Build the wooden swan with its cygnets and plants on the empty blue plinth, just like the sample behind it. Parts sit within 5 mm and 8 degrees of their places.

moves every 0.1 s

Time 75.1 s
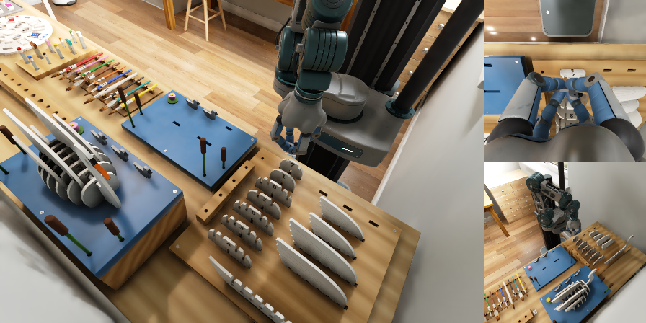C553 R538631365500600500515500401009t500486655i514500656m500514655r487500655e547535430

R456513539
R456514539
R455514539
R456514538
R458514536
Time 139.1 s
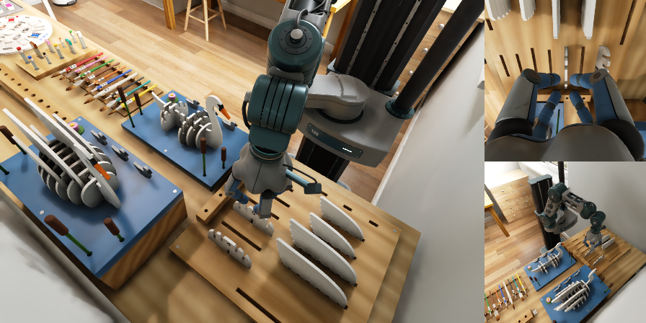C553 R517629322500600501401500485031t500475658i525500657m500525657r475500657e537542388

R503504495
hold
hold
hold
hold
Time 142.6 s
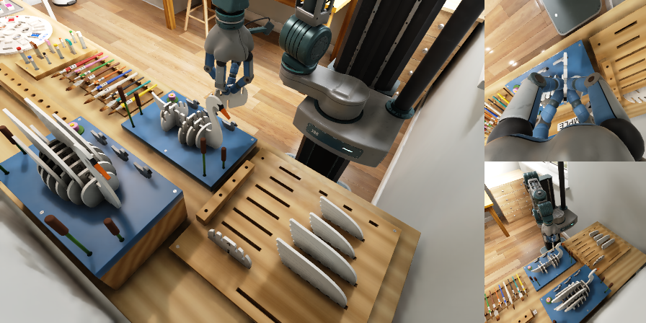C553 R496610394501600499470500404008t500487655i514500656m500514655r486500655e552535439

R444503518501471501500i482499490r516499491
R442507512500473501500i482499490r516499491e461507485
R444512506500477501500i482499490r516499491
R450515501500482501500i482499490r516499491
R462515497500488501500i482498489r516498491
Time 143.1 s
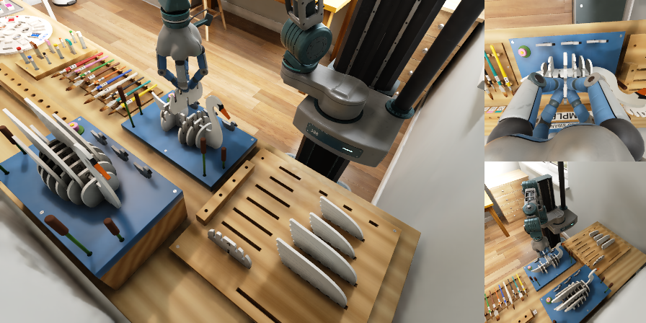C553 R468615398502600500512499401008t500487655i514500656m500514655r486500655e533539430

R476513497500494502500i482498489r516498491
R488508499500497502500i482498489r516498491
Ri482498490r516498491
Ri482498490r516498491
Ri482498489r516498491
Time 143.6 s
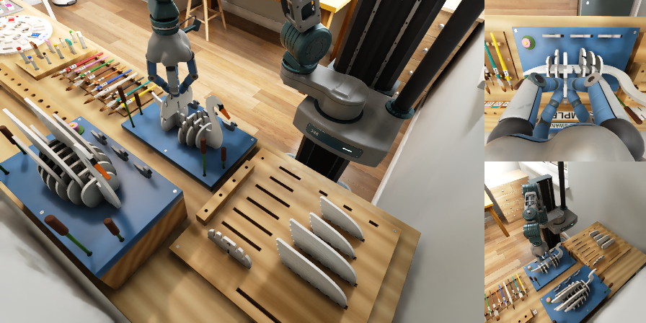C553 R463618397500600500516500401008t500487655i514500656m500514655r486500655e527541428

R500501500i482498489r516498491
R500506499i482498489r516498491
R501510499501500499500i482498489r516498491
R501513499i482498489r516498491
R500515499i482498489r516498491
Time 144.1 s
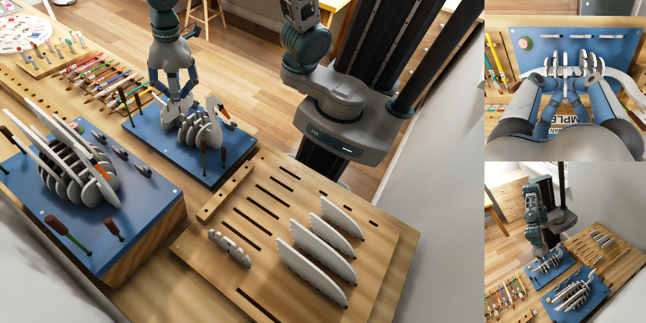C553 R464623397501600501516500401008t500487655i513500656m500514655r486500655e526541427

R500516500i482498489r516498491
R500516500i482498489r516498491
R500516500i482498489r516498491
R501515500i482498489r516498491
R500512500i482498489r516498491
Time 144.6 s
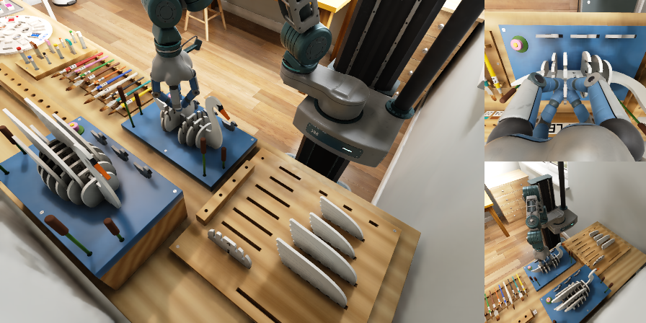C553 R464631397501600501516500401008t500487655i513500656m500514655r486500655e525542426

R500509500i482498489r516497491
R500505500i482497489r516497491
R500502500i482497489r516497491
Ri482497489r516497491
Ri482497489r516497491
Rt500509495i486498492m500488493r512498493
Rt500503499i495499498m500496498r504499498
Rt500499500i501500500m500501500r499500500
Rt500497500i503500500m500503500r497500500
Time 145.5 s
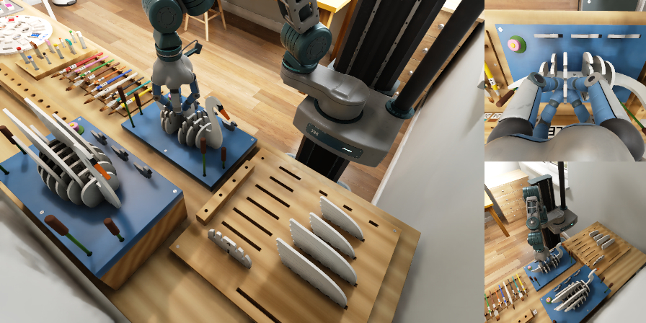C553 R464633397501600501516500401011t500485656i515500656m500515656r485500656e524543426

Rt500495500i505500500m500505500r495500500
Rt500492500i508500500m500508500r492500500
Rt500491501i509500501m500509501r491500501
Rt500495501i506500501m500506501r495500501
R500499500t500497501m500503501r498500501
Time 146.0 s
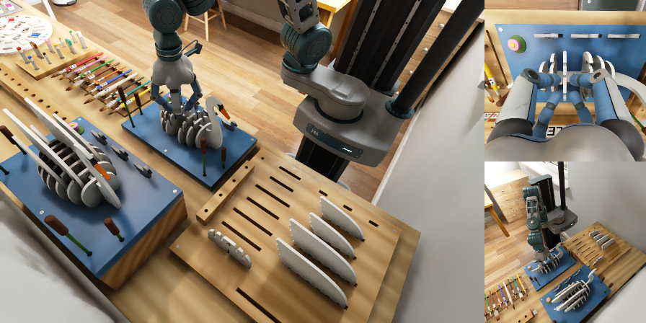C553 R464633397501600501516500401030t500476657i524500657m500525656r476500656e524543426

R500493499i499500500r499500501
R500486496500501500500t500502499i494500498m500495499r504500499
R501481487500502500500t500505498i492500497m500492497r507500497
R502477476500504500500t500505498i492500497m500492497r508500497
R503471464500510500500t500498502i505500502m500504502r497500502
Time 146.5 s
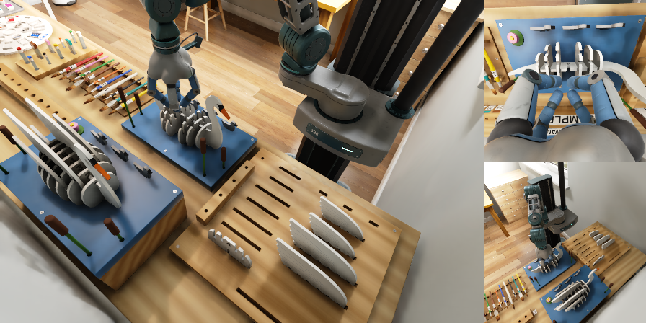C553 R464624390501600500511500401020t500479655i517500654m500518654r482500655e525542424

R505467456500516500500t500496502i507500503m500506503r494500503
R509468451500521500500
R512471449500524500500r497500501e498501476
R517478448500527500500e499502475
R521486448500528500500e501500472
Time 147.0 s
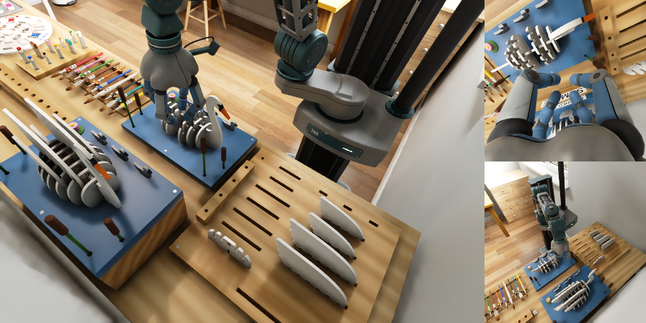C553 R471609363500600500468500405030t500475657i524500657m500524657r475500658e525541412

R524495447500529500500e502501472
R525502447500530500500e502502472
R526509450500530500500e502503471
R527514450500530500500e503504471
R527517450500530500500
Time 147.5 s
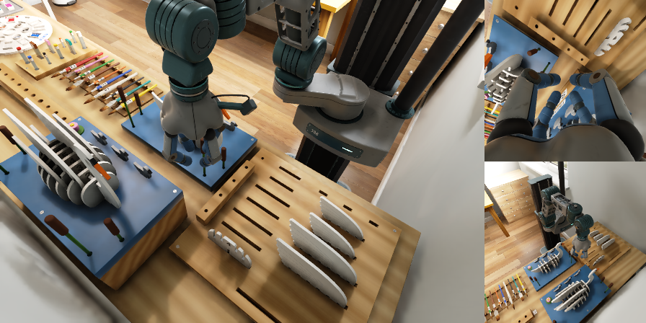C553 R485612335500600501423501437030t500475657i525500658m500524658r475500658e527542395

R527519451499529500500
R526521451499527500500
R525523452500524500500
R523523454500521500500
R521521458499517501500
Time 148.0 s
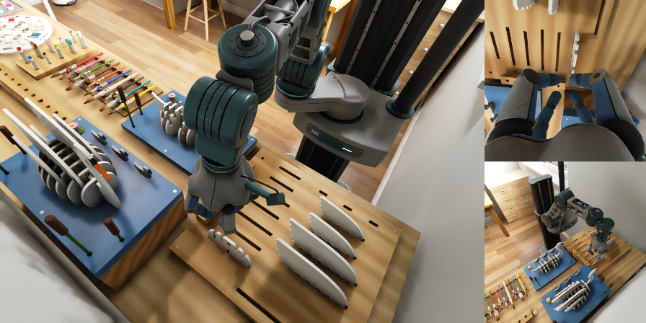C553 R499624310501600501403501477030t500475657i525500658m500524658r475500658e529547376

R515516470499511501500
R509512480499506500500
R504507491
hold
hold
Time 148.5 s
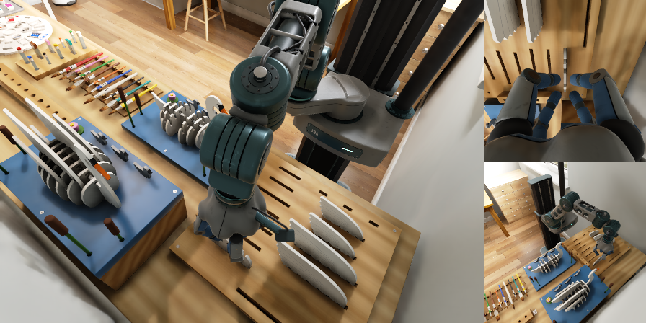C553 R503629302500600500401500485030t500475657i525500658m500524658r475500658e530550368

hold
R499507500
R500515500e497506500
R500522501
R499525501
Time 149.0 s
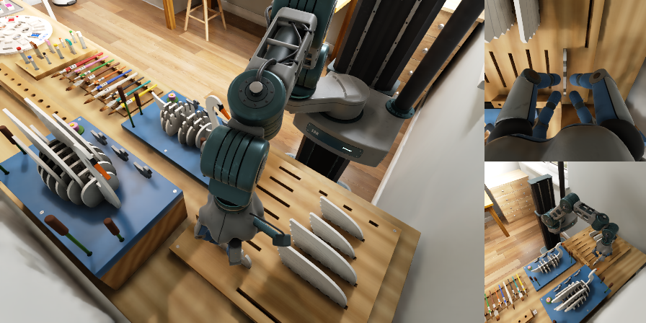C553 R503635303500600500401500485030t500475657i525500658m500524658r475500658e529552367

R500520501
R500512500t500506500i494500500m500494500r506500500
R500505501t500512500i488500500m500489500r512500500
Rt500505500i496500500m500496500r504500500
Rt500505498i492500497m500492497r508500497
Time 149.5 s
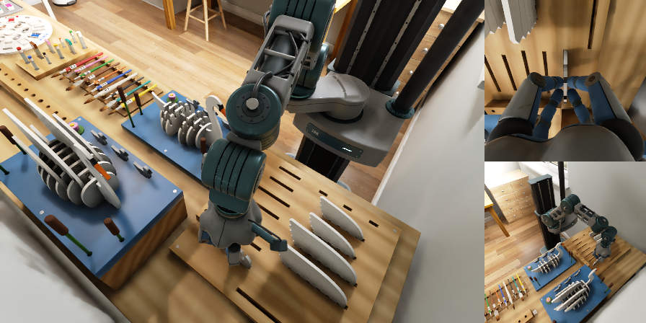C553 R503640303500600500401500484016t500483658i518500658m500518658r483500658e528553367

Rt500509495i484500492m500484492r516500492
Rt500515492i477500487m500476487r523500487
R500498500m500479488
R500491500i481500489m500481489
R501483501
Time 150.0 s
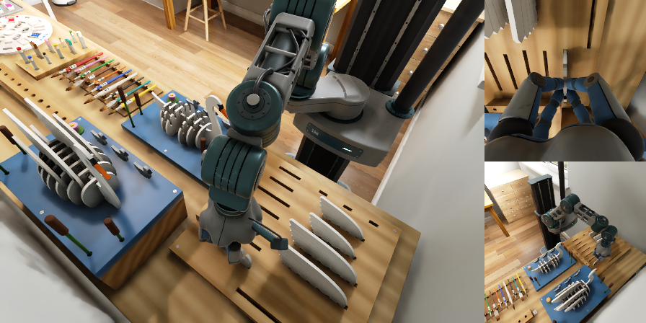C553 R503638303500600500401500485008t500486656i513500656m500513656r486500656e529553367

R504476506
R508472514m500481489
R514475529
R519480542
R521485551
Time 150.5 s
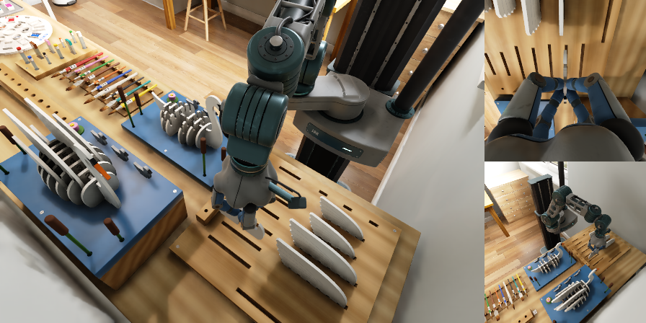C553 R510626317500600499401500484008t500486656i513500656m500513656r486500656e533544380

R520489555
R517492557
R514494558501498500500
R510495558501491500500
R507495558501483499500
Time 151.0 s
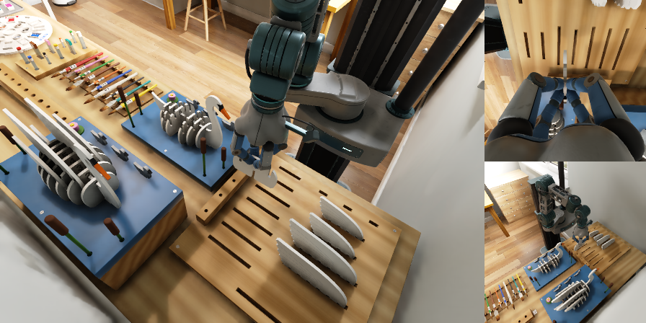C553 R517622348499600499403499476008t500486656i513500656m500513656r486500656e541536410

R504494559501477499500
R500494559501474499500
R495494556501472499500
R491493553501470500500
R486492550501470500500
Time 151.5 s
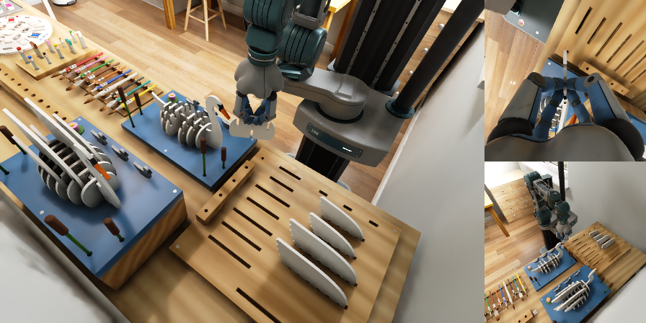C553 R514618378500600499427499432008t500486656i513500656m500513656r486500656e551535435

R481492547501470500500
R474491542501470500500
R468490537501470500500
R460490531501470500500
R453491523501470500500
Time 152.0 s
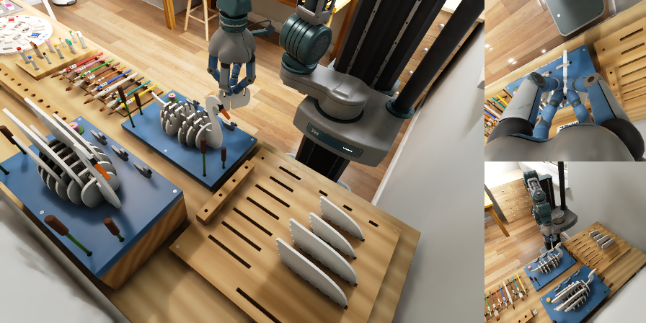C553 R497613398500600499474500403008t500486656i513500656m500513656r486500656e555534441

R446492511501471500500e467502484
R442495500500474501500
R446502491500478501500
R453509485500483501500
R468514486500491501500
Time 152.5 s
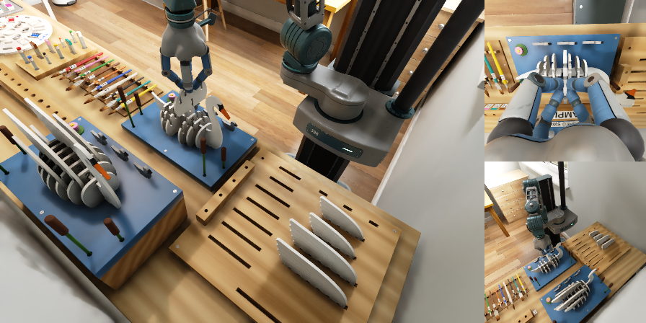C553 R471614395501600500514500401008t500486656i513500656m500513656r486500656e535537430

R483515491
R494510495
hold
hold
hold
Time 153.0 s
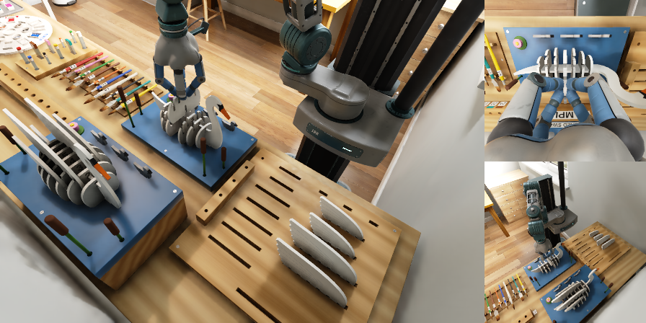C553 R468617394500600500515500401008t500486656i513500656m500513656r486500656e531539427

R499505500500499501500
R499510499
R499513499
R500514500
R500515500
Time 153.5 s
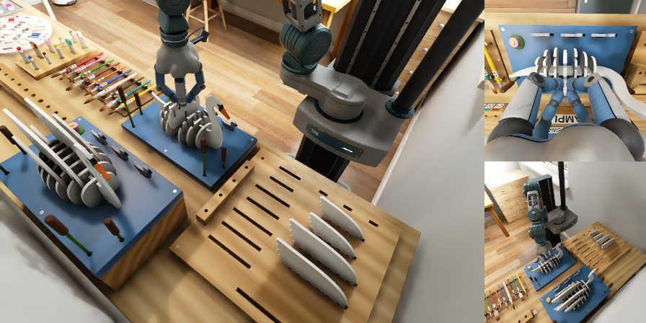C553 R468623393499600500516500401008t500486656i513500656m500513656r486500656e530539427

R500516500t500511494i482499489m499481489r520499488
R500516500
R500515500
R500512500
R500509500
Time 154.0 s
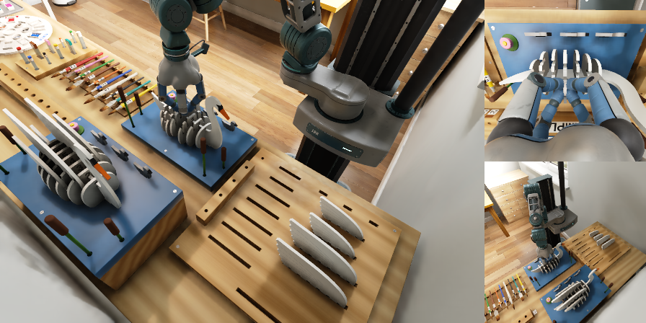C553 R468631393500600500516500401008t500486656i513500656m500513656r486500656e528541426

R500505500
Ri482499490m499481489r521499488
Ri482499490m499481489r521499488
Ri482499490m499481489r521499488
Rt500508496i486499492m499485492r516499491
Rt500503499i495500498m500495498r505500498
Rt500499500i501500500m500501500r499500500
Rt500497500i503500500m500503500r497500500
Rt500495499i505500499m500505499r495500499
Rt500492500i509500500m500509500r492500500
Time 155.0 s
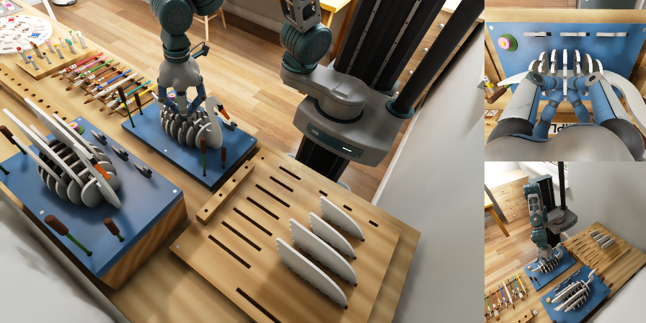C553 R468632393499600500516500401015t500483656i517500656m500517656r483500657e527541426

Rt500491501i509500500m500509500r491500500
Rt500495502i506500501m500506501r494500501
R501498500r498500501
R501491501i502500502
R504481502t500499501
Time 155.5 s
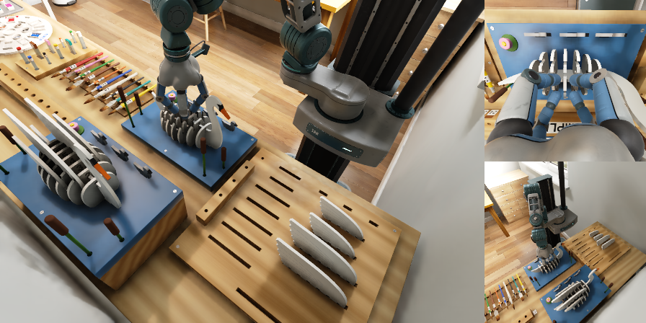C553 R468630393499600500516500401031t500475657i524500657m500525657r475500657e528540426

R515469504
R527461506
R538459505
R546463500
R551475489501500499500
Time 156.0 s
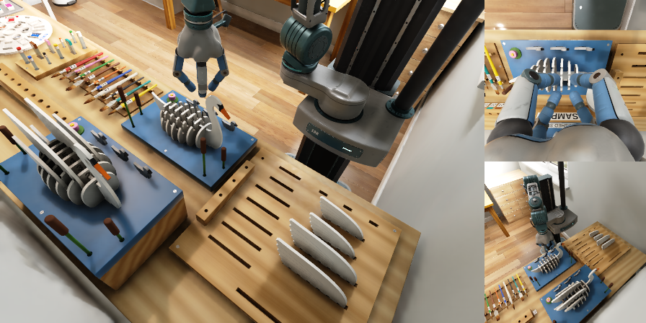C553 R484611395498600499516500401031t500475658i525500658m500525657r476500658e545535434

R553487478
R552498468
R550506462
R547511459
R546513457
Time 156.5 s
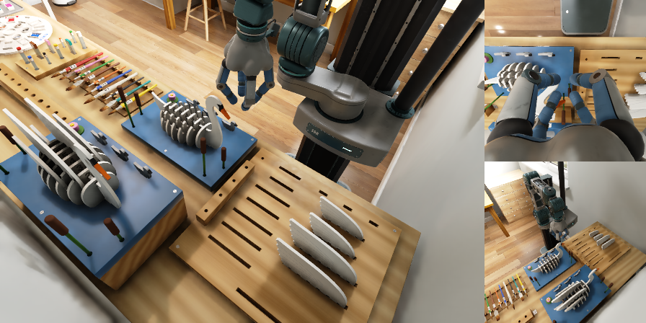C553 R511610379498600500515501401031t500475658i525500658m500525657r476500658e552535438

R545514456
R545515456
R544516455
R544516455
R544516455
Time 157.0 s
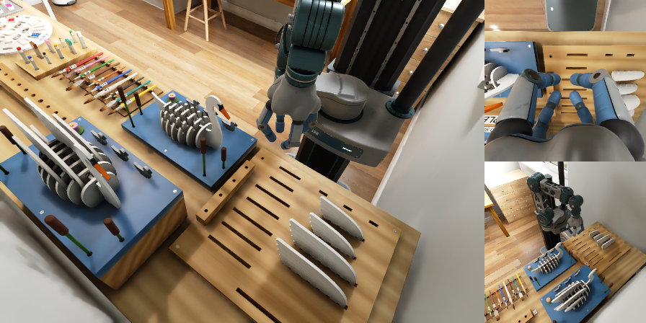C553 R534618356499600501515501401031t500475658i525500658m500525657r476500658e546534425

R544516455
R544516456e503505455
R544516456
R543516459
R539516461
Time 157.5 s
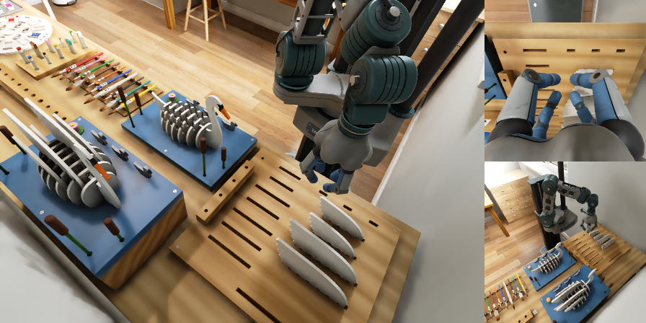C553 R558626334499600501515501401031t500475658i525500658m500525657r476500658e548537400

R529514471
R519509482
R510505491
hold
hold
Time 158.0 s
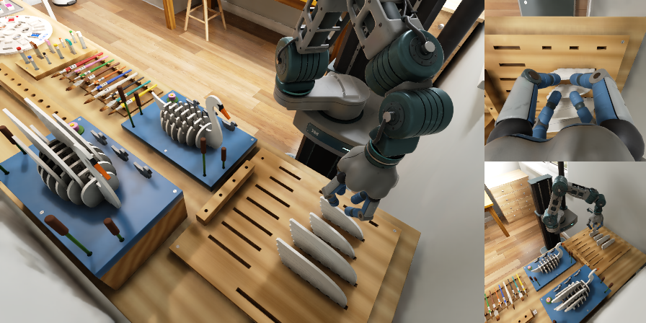C553 R567630324500600500516500401031t500475658i525500658m500525657r476500658e551539390

hold
R500508500
R500516500
R500523500
R500526500
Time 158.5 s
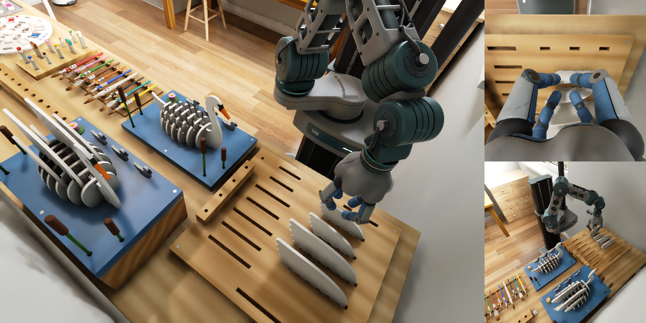C553 R567636324500600500516500401031t500475658i525500658m500525657r476500658e552540387

R500521500
R499512500t500507500i493500500m500495501r506500500
R499505500t500512500i488500500m500489501r511500500
Rt500509500m500489500
Rt500506499i494500499m500494499r506500499
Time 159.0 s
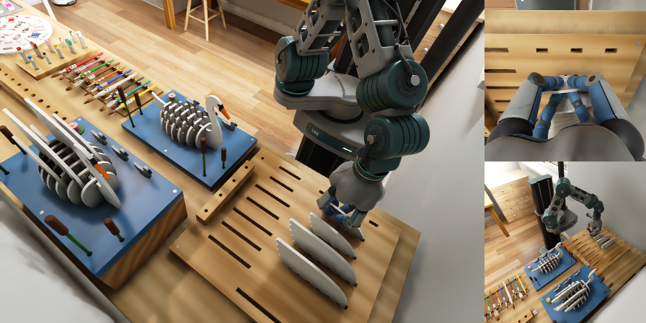C553 R567643324500600500516500401014t500484658i516500658m500517658r483500658e552541385

Rt500503498i496500498m500496498r504500498
Rt500509495i488500493m500489494r511500493
R500498500t500512493i482500489m500482490r518500489
R500491500t500513493i481500489m500481489r519500489
R499484501t500513493i481500489m500481489r520500489
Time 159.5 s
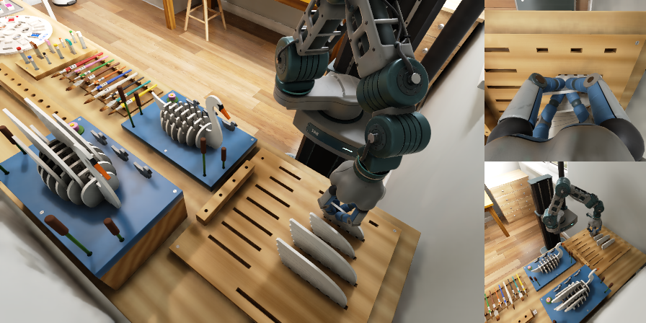C553 R567641324500600500516500401009t500487656i513500656m500514657r486500656e552541386

R492484505i481500489m500481489
R482486510r520500488
R468485518
R458482523
R451480526
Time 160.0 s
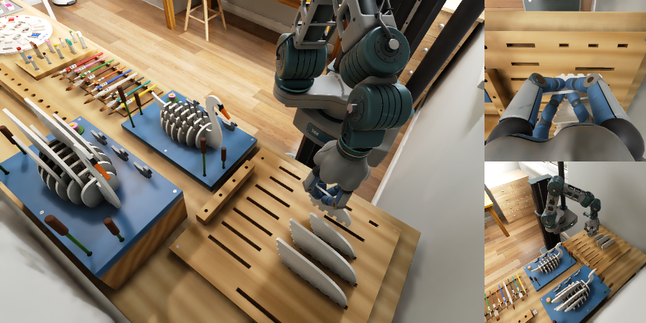C553 R554633331500600500516500401008t500487656i513500656m500514656r486500656e547538397

R449480526
R449480527
R449479527
R448478525500500500500
R448478524
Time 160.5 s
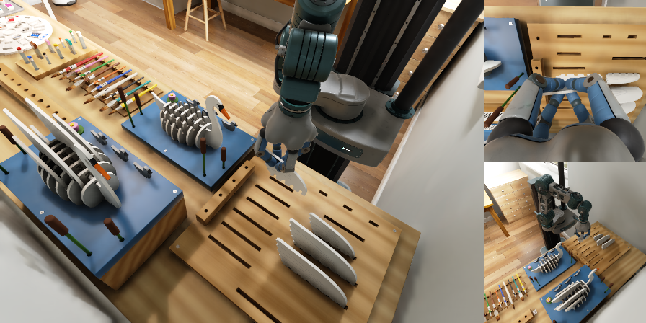C553 R526621345500600499516499401008t500487656i513500656m500514656r486500656e543535413

R448479524
R448478524
R448478523
R448479524e487505502
R448485526
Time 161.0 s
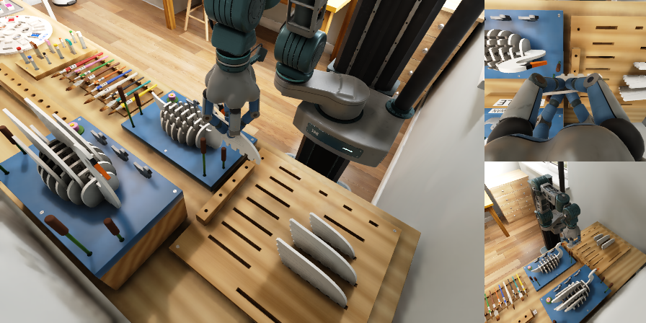C553 R498609358501600500516499401008t500487656i513500656m500514656r486500656e539536417

R448493530
R451503533
R454511536
R455514539
R455515539
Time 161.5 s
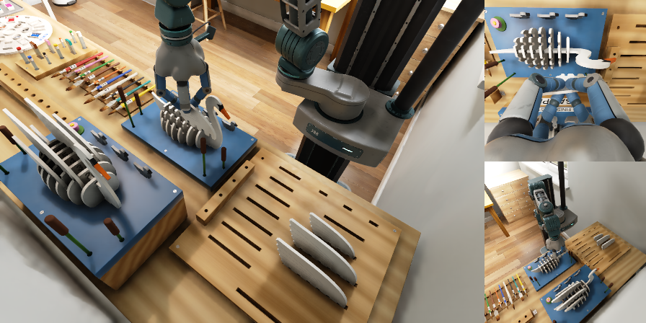C553 R471611376501600500516500401008t500487656i513500656m500514656r486500656e529539419

R457514537
R461513534
R471511526e482510506
R481509516e487509505
R491505507
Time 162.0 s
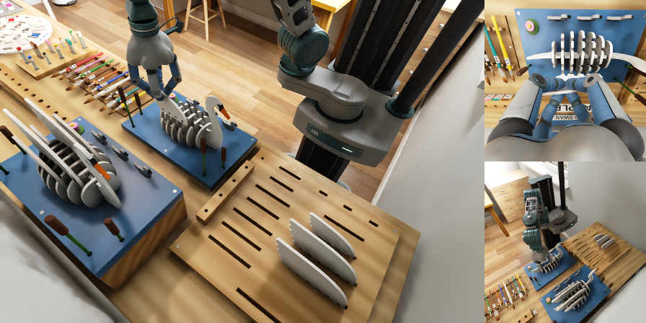C553 R453617392501600500516500401008t500487656i513500656m500514656r486500656e518544422

hold
hold
hold
R500500500
Ri481499489r520499488
R500502500i481499489r520499488
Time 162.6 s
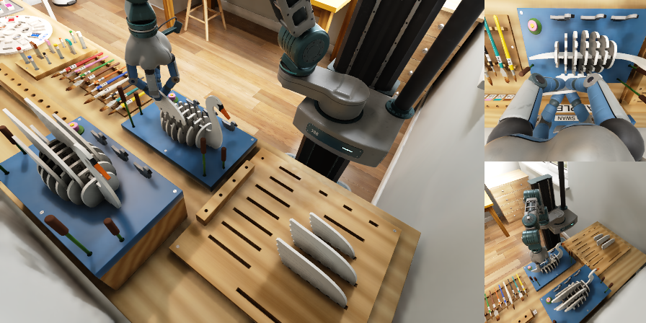C553 R452618393500600500516500401008t500487656i513500656m500514656r486500656e518545422

R500507500500501500500i481499489r520499488
R500512500i481499489r520499488
R500514500i481499489r520499488
R500514500499500501500i481499489r520499488
R500514500i481499489r520499488
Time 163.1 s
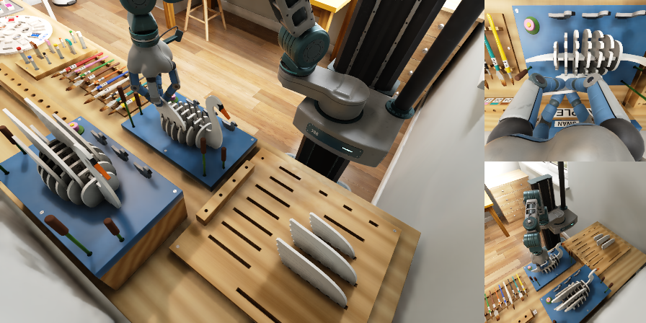C553 R452624393500600499515500401008t500487656i513500656m500514656r486500656e517545422

R500515500i481498489r520498488
R500515500i481498489r520498488
R500513500i481498489r520498488
R500510500i481498489r520498488
R500507500i481498489r520498488
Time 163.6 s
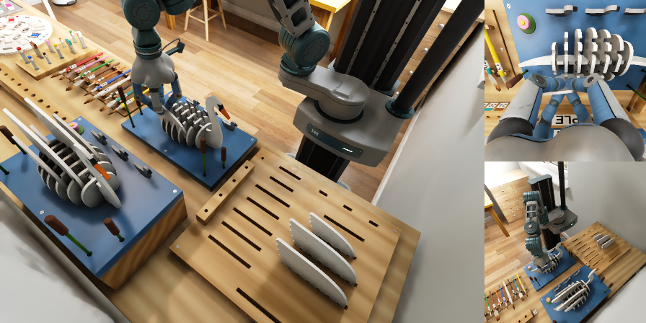C553 R452631393499600499515499401008t500487656i513500656m500514656r486500656e516546422

Ri481498489m499481489r520498488
Ri481498489m499481489r520498488
Ri481498489m499481489r520498488
Ri481498489m499481489r520498488
Rt500506497i490499495m500490495r511499495
Rt500501500i499500500m500500499r501500500
Rt500498500i502500500m500502500r498500500
Rt500496500i504500500m500504500r496500500
Rt500491500i509500500m500508500r491500500
Rt500490500i510500500m500510500r490500500
